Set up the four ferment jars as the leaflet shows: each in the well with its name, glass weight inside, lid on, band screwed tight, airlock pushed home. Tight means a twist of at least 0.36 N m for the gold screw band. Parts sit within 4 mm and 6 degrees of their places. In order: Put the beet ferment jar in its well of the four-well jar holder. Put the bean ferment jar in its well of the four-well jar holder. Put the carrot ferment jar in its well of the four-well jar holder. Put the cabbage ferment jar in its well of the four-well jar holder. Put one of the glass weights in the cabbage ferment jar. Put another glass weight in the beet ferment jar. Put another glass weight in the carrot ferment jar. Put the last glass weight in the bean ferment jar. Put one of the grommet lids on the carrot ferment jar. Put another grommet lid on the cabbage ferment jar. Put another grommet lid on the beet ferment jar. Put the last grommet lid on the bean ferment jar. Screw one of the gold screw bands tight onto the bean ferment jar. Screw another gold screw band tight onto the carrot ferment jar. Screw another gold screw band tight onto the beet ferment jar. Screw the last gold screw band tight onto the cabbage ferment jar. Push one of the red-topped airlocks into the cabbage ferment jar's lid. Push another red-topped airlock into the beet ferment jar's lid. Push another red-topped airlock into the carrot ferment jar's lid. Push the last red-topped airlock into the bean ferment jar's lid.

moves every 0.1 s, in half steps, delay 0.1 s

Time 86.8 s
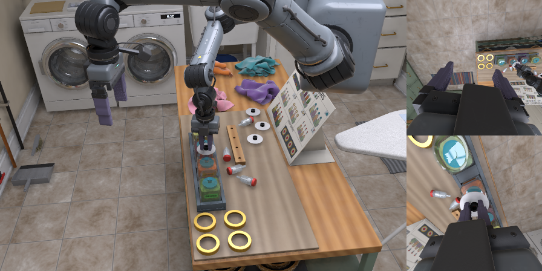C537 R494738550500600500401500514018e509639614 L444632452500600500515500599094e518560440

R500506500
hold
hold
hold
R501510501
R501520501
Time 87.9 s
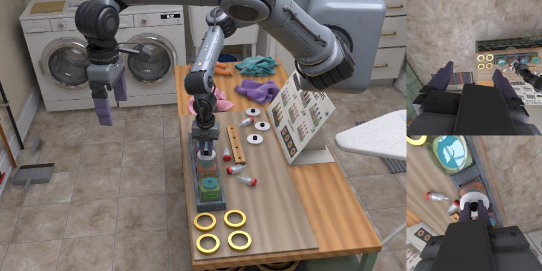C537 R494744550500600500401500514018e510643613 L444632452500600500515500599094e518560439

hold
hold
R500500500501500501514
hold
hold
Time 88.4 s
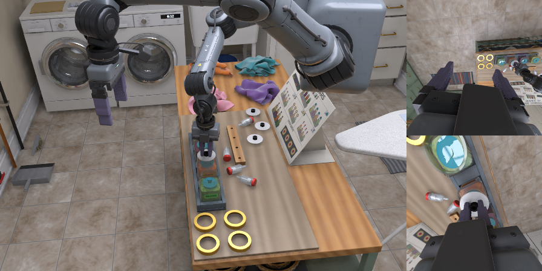C537 R494745550500600501401499514018e510643613 L444632452500600500515500599094e518560439

hold
hold
hold
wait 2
R500486500
R504470504
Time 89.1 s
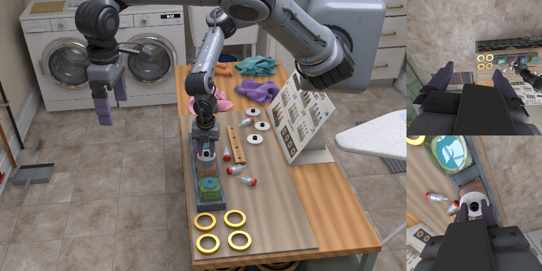C537 R494745550499600501401499514032e510643613 L444632452500600500515500599094e518560439

R523464531
R543470562
R556496583e526492585
R564522591e536500589
R572532596500500497500
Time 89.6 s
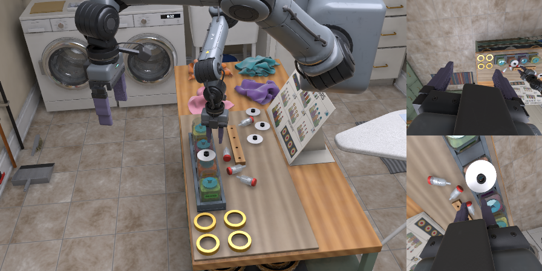C537 R504740564499600501401499515032e513639627 L443632452500600500515500599094e518560439

R572532598
R570532597
R569534596e571504587
R569534596e576496583
R569532596e586494581
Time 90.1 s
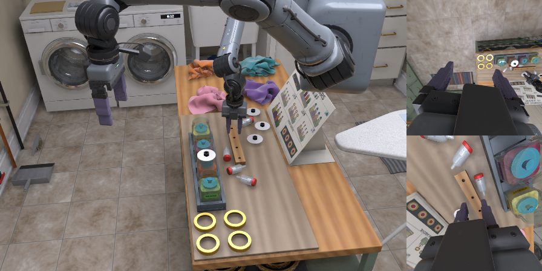C537 R524749591500600501401500515032e529641652 L444632452500600500515500599094e518560439

R569532596e597494578
R569532596e611496573
R569532596499500501500e621490565
R570534597e622488553
R570532597e618484540
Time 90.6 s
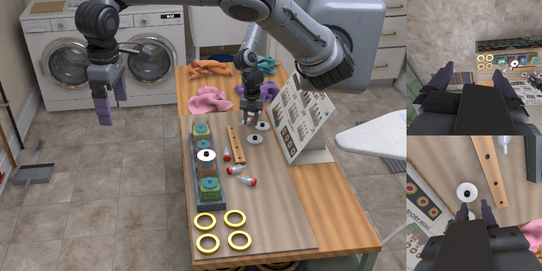C537 R543758618500600500401500515032e558640673 L444632452500600500515500599094e518560439

R564532591
R552536573500500500500
R533538546
R514528523
R504514507e507510499
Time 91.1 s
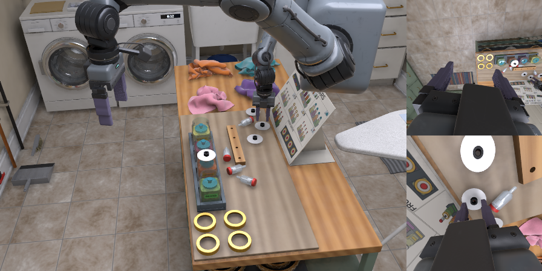C537 R557768638500600500401500515032e579637679 L444632452500600500515500599094e518560439

Re508506500
hold
hold
hold
R501514499
R501526499
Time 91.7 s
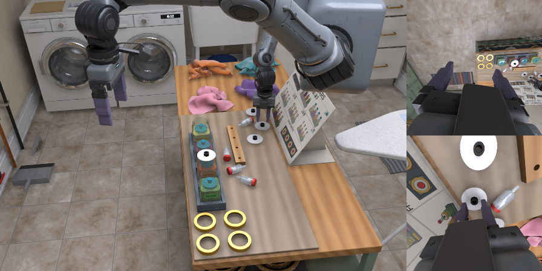C537 R557769638500600500401500515032e580638679 L444632452500600500515500599094e518560439

R500530497
R500526500
R500516500
hold
hold
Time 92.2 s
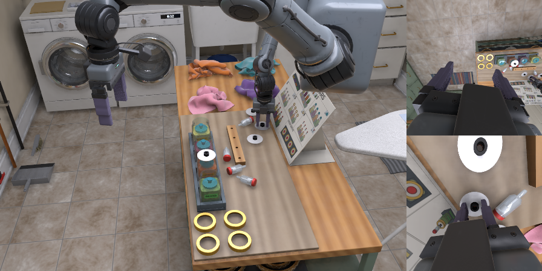C537 R557775638500600500401500515032e576642677 L444632452500600500515500599094e518560439

hold
R499500501500500500468
hold
R500500500
hold
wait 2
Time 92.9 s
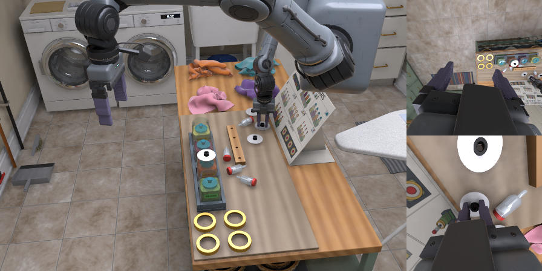C537 R557775638500600500401500515019e576642677 L444632452500600500515500599094e518560439

hold
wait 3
R496464499
R487426493
R463414486
R439420471
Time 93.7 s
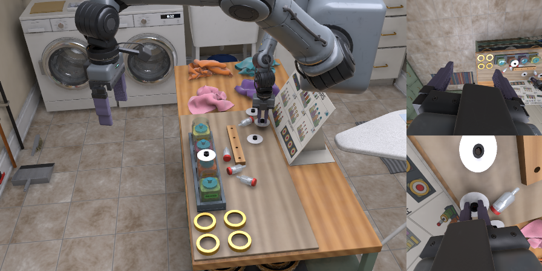C537 R556767637500600500401500515018e580638679 L444632452500600500515500599094e518560439

R418436461
R405452457e425506485
R399460454e409506478
R398462453
R401464453
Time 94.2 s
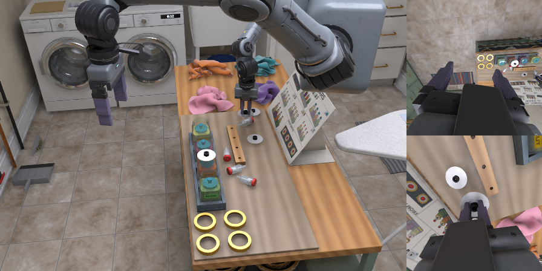C537 R533750627500600500401500515018e567636677 L444632452500600500515500599094e518560440

R402464451
R402464454
R402464454
R401464453e420490450
R405466454e426490447
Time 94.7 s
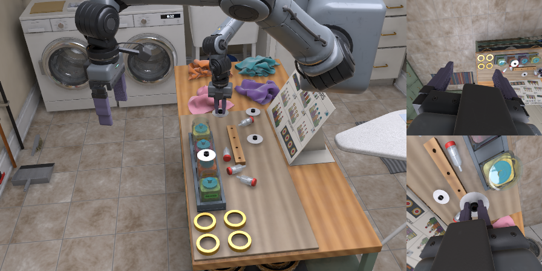C537 R506740614500600500401500515018e544637666 L444632452500600500515500599094e518560440

R423484464e442494454
R449506475e460502464
R473514487e481510479
R491516497
R500512500
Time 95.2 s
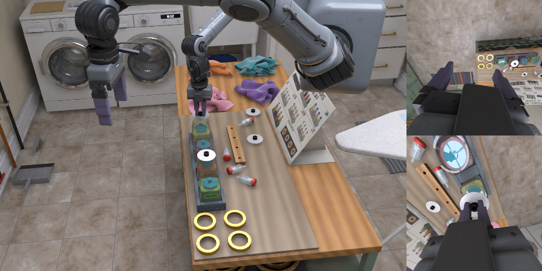C537 R488738605500600500401500515018e530636655 L443632452500600500515500599094e518560440

R500504500
hold
hold
hold
R500512500
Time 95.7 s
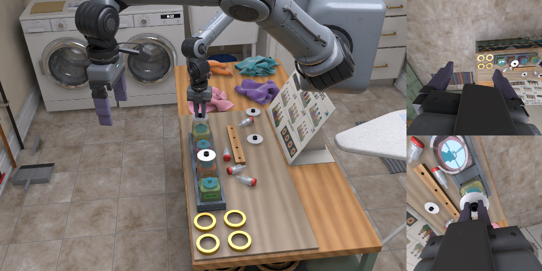C537 R488739605500600500401500515018e530637655 L444632452500600500515500599094e518560440

R503522500
R503522500
R500518500
R500514500
R500510500
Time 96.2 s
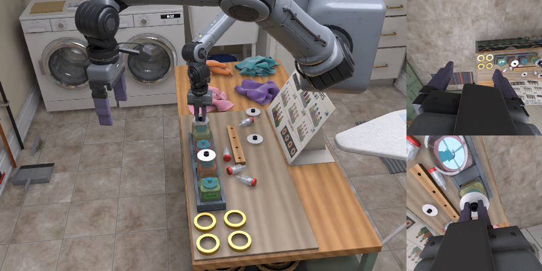C537 R488744605500600500401500515018e530640654 L444632452500600500515500599094e518560440

R500506500
hold
hold
R500502500500500500514
hold
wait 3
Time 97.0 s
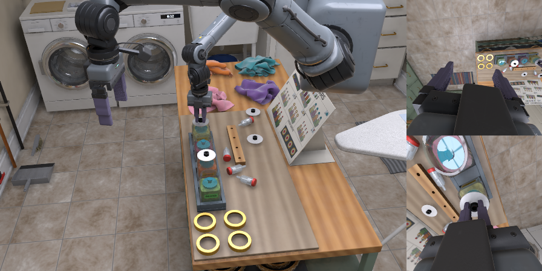C537 R488745605500600500401500515024e530640654 L444632452500600500515500599094e518560440

hold
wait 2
R500484500
R504468504
R523464525
R547474549
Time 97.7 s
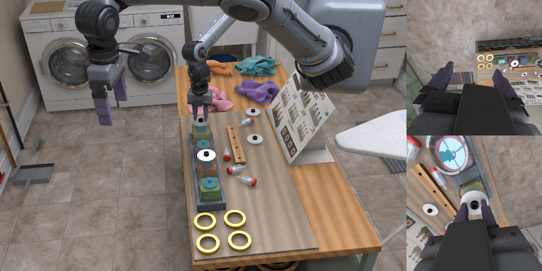C537 R488742605500600500401500514032e531639655 L444632452500600500515500599094e518560440

R566500567
R573526574e573492555
R577538576
R576538577
R577538579
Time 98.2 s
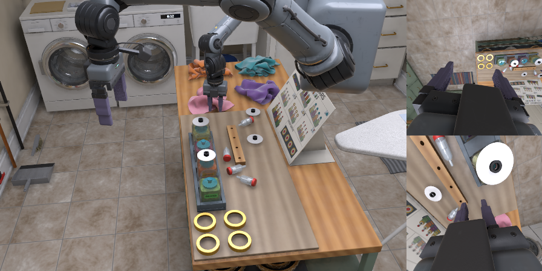C537 R505743623500600500401500515032e548636669 L444632452500600500515500599094e518560439

R577536579
R577536579
R576538577
R574538579
R577536579
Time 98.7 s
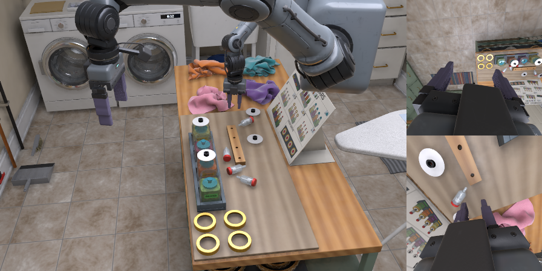C537 R527754645500600500401500515032e571634678 L444632452500600500515500599094e518560439

R576536577
R573538574
R556540558
R536540538
R517528517
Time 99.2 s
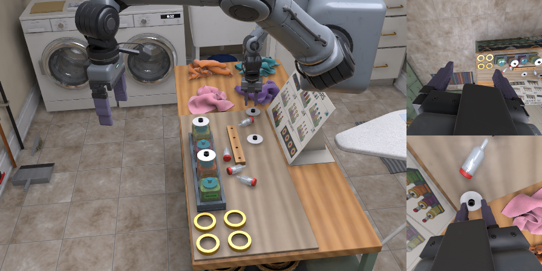C537 R546765666500600500401500515032e584632681 L444632452500600500515500599094e518560439

R504512504
R499504501
hold
hold
R499512499e484504499
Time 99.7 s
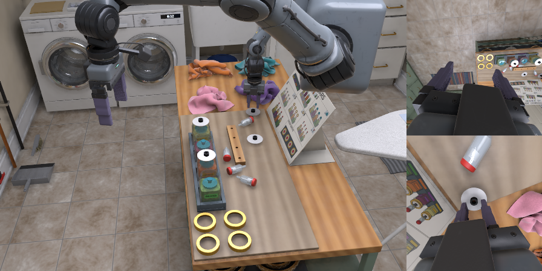C537 R548769668500600500401500515032e584634680 L444632452500600500515500599094e518560439

R499524499
R499528499
R503526500
R500514500
R500504500
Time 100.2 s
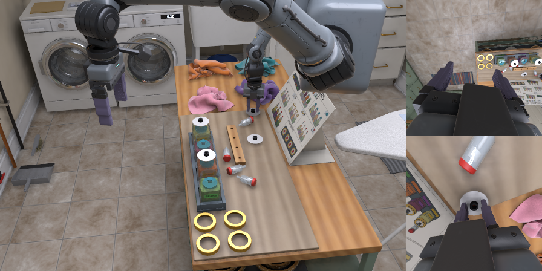C537 R548775668500600500401500515032e579637679 L444632452500600500515500599094e518560440

hold
hold
R500500500500500500468
hold
hold
hold
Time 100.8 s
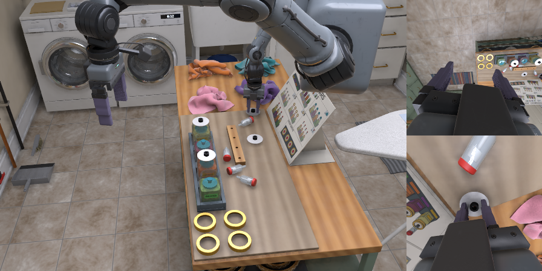C537 R548775668500600500401500515032e579637679 L444632452500600500515500599094e518560440

hold
hold
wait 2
R494462494
R489426483
R476420462
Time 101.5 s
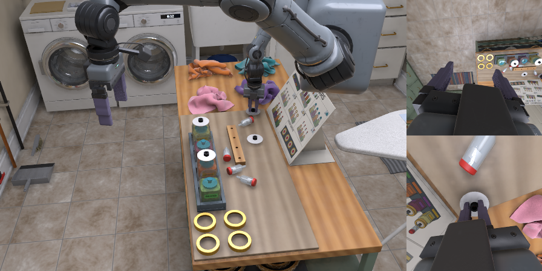C537 R548772667500600500401500515019e581635680 L444632451500600500515500599094e518560440

R457432432
R443448413
R438462406
R438470403e429518486
R437470404e419514482
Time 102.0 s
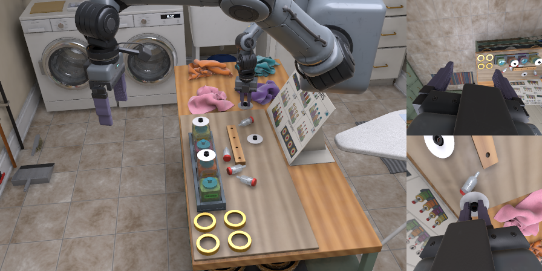C537 R536755648500600500401500515019e579632680 L444632452500600500515500599094e518560440

R437468404
R438468403
R438470403
R437470404
R437468404e405508446
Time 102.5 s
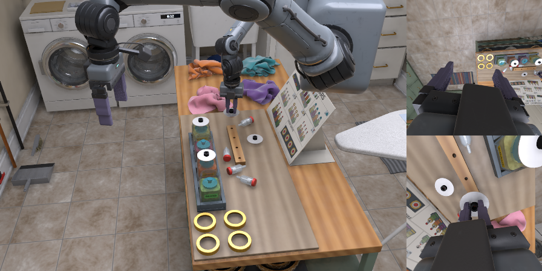C537 R519746621500600500401500515019e555637672 L444632452500600500515500599094e518560440

R437468404e406502439
R438468406e412500433
R440470404
R437470404
R440472407e424480417
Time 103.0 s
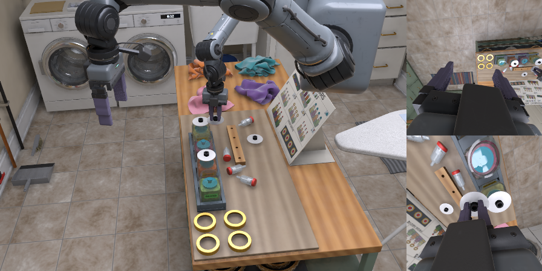C537 R501737595500600500401500515019e530638655 L444632452500600500515500599094e518560440

R454496427e441482428
R470522454
R488528477
R497520494
R499512501
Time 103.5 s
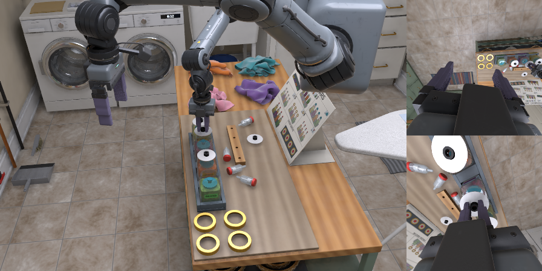C537 R491738577500600500401500515019e518638638 L444632452500600500515500599094e518560440

hold
hold
hold
R500510500
R501522501
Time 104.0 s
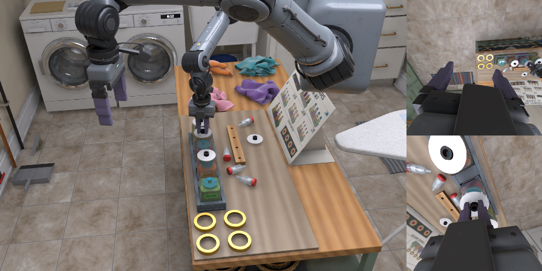C537 R491739578500600500401500515019e518639638 L444632452500600500515500599094e518560440

R501524501
R500518500
R499514499
R500510500
R500504500
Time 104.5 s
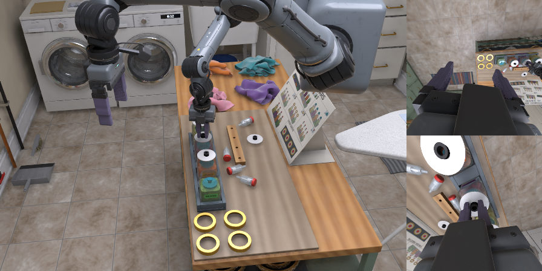C537 R491745578500600500401500515019e518642637 L444632452500600500515500599094e518560440

hold
hold
hold
R500502500500500500513
hold
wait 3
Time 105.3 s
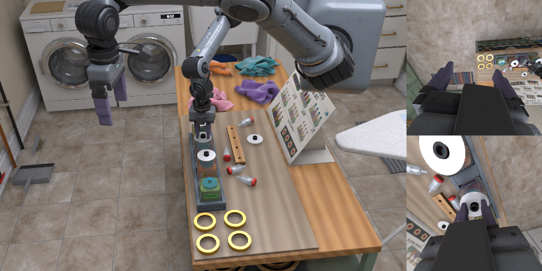C537 R491745578500600500401500515032e518642637 L444632452500600500515500599094e518560440

hold
R500484500
R506468503
R528462520500496500500
R560472539500492500500
R581504554500490500500e543494562
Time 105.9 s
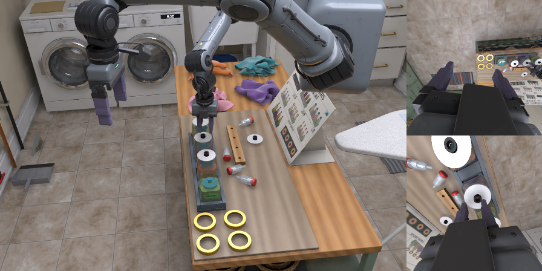C537 R495739580500600500401500512032e520639640 L443632452500600500515500599094e518560440

R592538560500488500500e553510560
R597554559500486500500e560520559
R598556560500486500500e567520557
R595554560500486500500e571518556
R595556563499488499500e575514552
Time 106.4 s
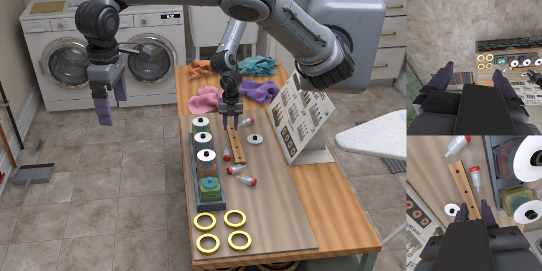C537 R521750597499600500400499500032e535642657 L444632452500600500515500599094e518560439

R595556563499488499500
R592554560500488500500
R574554547500490500500
R550550532500492500500
R524534515e528518505
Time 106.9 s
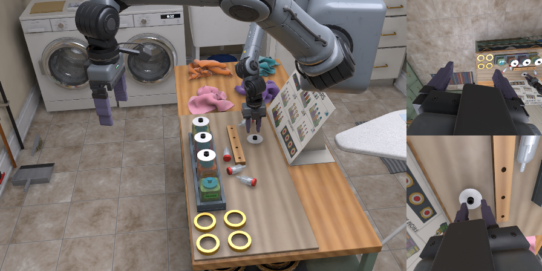C537 R544765613500600500401500489032e555645669 L444632452500600500515500599094e518560439

R507514504e520514503
R500504500
hold
hold
hold
R499512499
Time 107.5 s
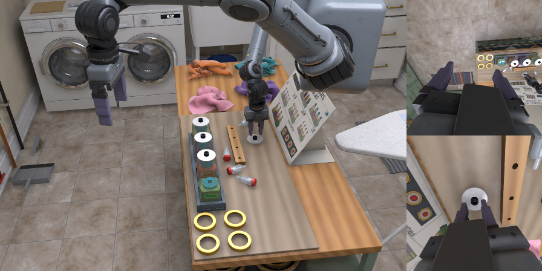C537 R546769614500600500401500488032e559648670 L444632452500600500515500599094e518560439

R499524499
R499528499
R499526499
R500516500
hold
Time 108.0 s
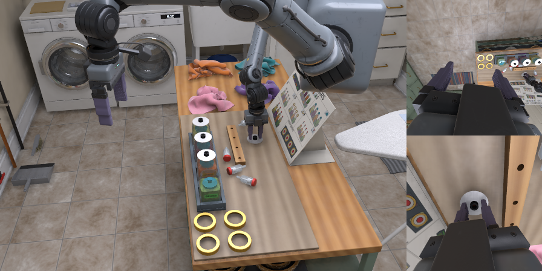C537 R546774613500600500401500488032e558652668 L444632452500600500515500599094e518560439

hold
hold
R500500500500500500468
hold
hold
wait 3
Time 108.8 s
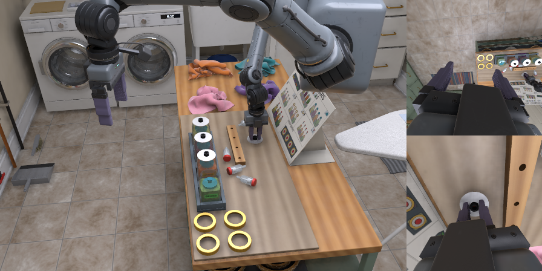C537 R546775613500600500401500488020e558652668 L444632452500600500515500599094e518560439

hold
hold
R497462494
R493424487
R481414468500498500500e480468506
R468418441500494500500
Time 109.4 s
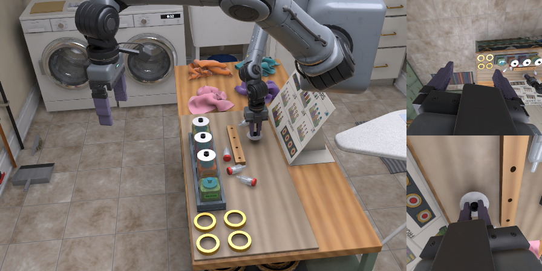C537 R545767612500600500401500488019e559648670 L444632452500600500515500599094e518560439

R455436420501492499500
R450456408501492499500
R445466399500492500500e400516419
R445470399500492500500e403510410
R445472399501492499500
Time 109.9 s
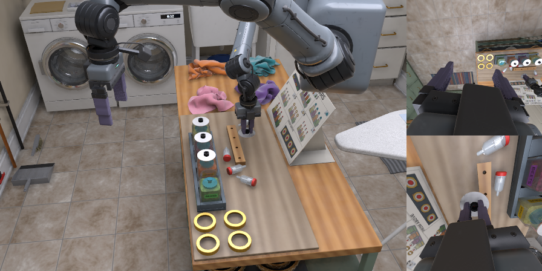C537 R534751590500600500402500482019e538648657 L444632452500600500515500599094e518560440

R445472399501492499500
R445472399500492500500e424482397
R447472400500492500500e430468397
R444472400500492500500e437458393
R445472399500492500500e450460394
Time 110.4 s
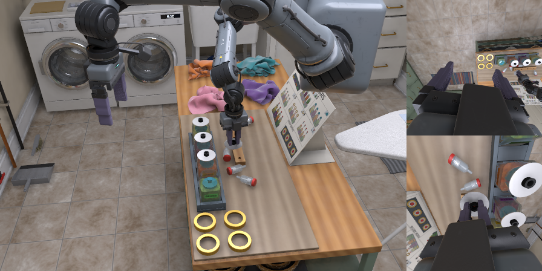C537 R517742559500600500404501474019e513643623 L444632452500600500515500599094e518560440

R445470401500492500500e465470401
R447472400499492501500e471460398
R447472400499492501500e479462398
R447476403500492500500e492478402
R458500425500492500500e501494422
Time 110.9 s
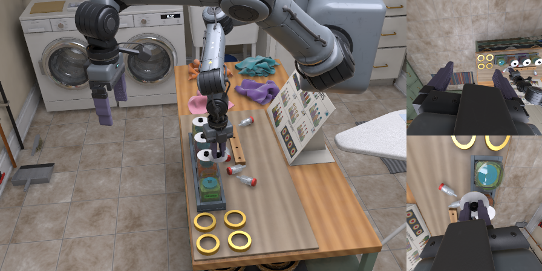C537 R503735534500600500406500467019e506635600 L444632452500600500515500599094e518560440

R474524452
R490528479
R497520494
R499512501
hold
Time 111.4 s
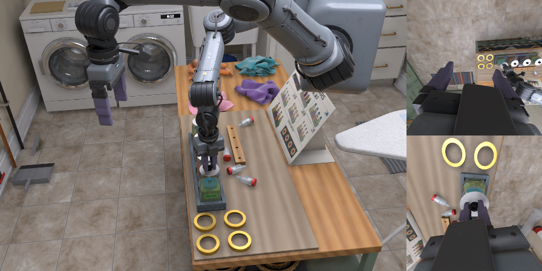C537 R497738522500600501407500463019e507637586 L444632452500600500515500599094e518560440

R500502500
hold
hold
hold
R500510500
R500520500
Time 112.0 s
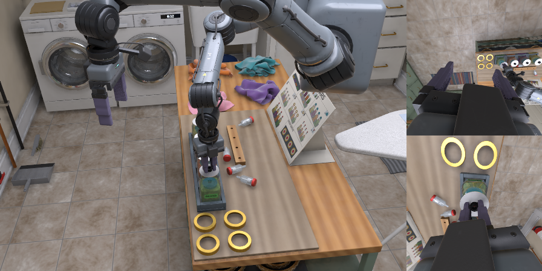C537 R497739522500600500407500464019e508638586 L444632452500600500515500599094e518560440

R503522500
R500518500499500501500
R499514501
R500510500
R500506500
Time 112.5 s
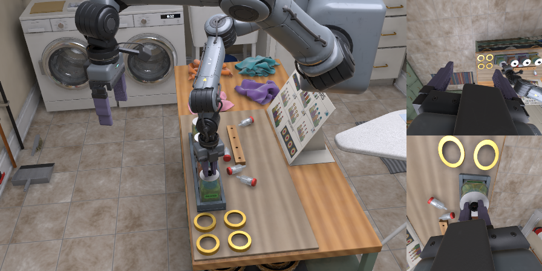C537 R497744522500600500407500464019e508641586 L444632452500600500515500599094e518560440

hold
hold
R500500500500500500513
hold
hold
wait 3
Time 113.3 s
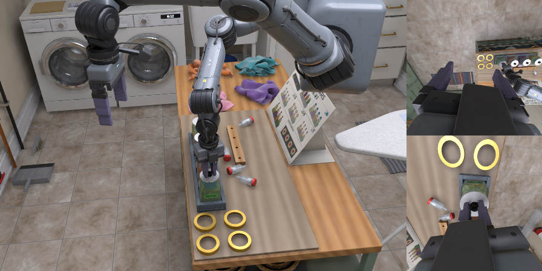C537 R497745522500600500407500464027e509641585 L444632452500600500515500599094e518560440

hold
hold
R500480500500500500540
R500458500500500500540
R499448501500500500540
R500448500500500500530
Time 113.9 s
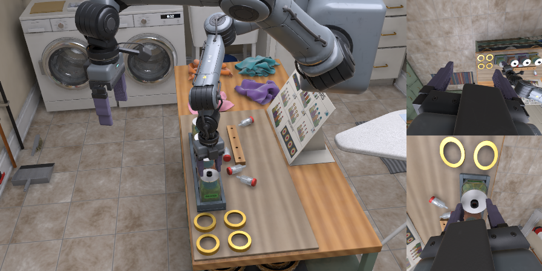C537 R497739522500600500407500464068e507637587 L444632452500600500515500599094e518560440

R501468499
R500490500
hold
hold
B499504500
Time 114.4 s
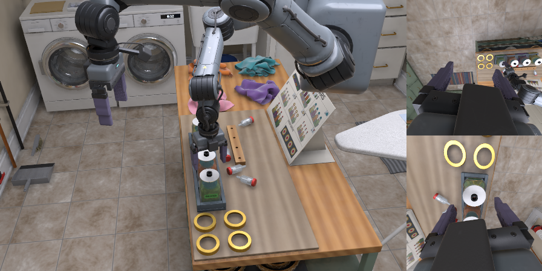C537 R497733522500600500407500464091e507635588 L444632452500600500515500599094e518560440

B497514500
B496527500
B494540501
B492550501
B491556500
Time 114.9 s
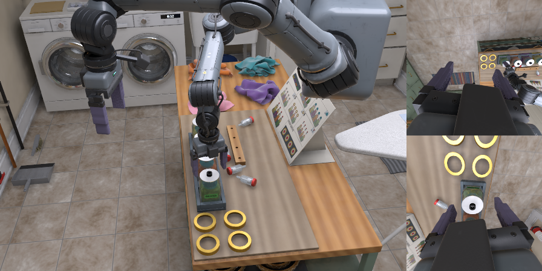C537 R497733511500600500407500464091e507635577 L444632441500600500515500599094e518560428

B492558500
B492555501
B492549501
B494540500
B496528500
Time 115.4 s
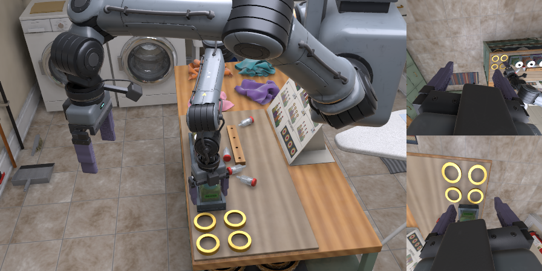C537 R497733479500600500407500463091e507635546 L444632409500600500515500599094e519560397

B498514500
hold
hold
hold
hold
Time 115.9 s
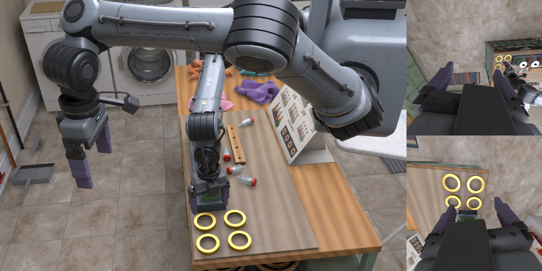C537 R497733472500600500407500463091e507635538 L444632401500600500515500599094e519560389

hold
R500504500500496500500
R497528497500476500500
R493556496500454500500
R493578496500448500500
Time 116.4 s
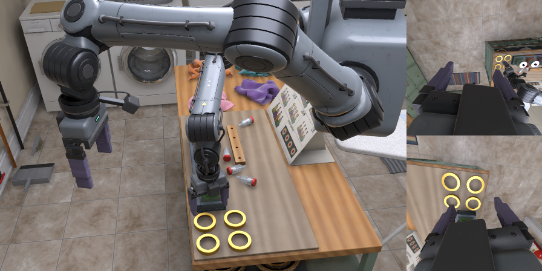C537 R497736472500600500410500456091e507636537 L444632401500600500515500599094e519560390

R493592496500450500500e521556473
R496598496500460500500e531580477
R497594497500472500500e537582480
R499578499499484501500e532562481
R500558500500494503500e527544484
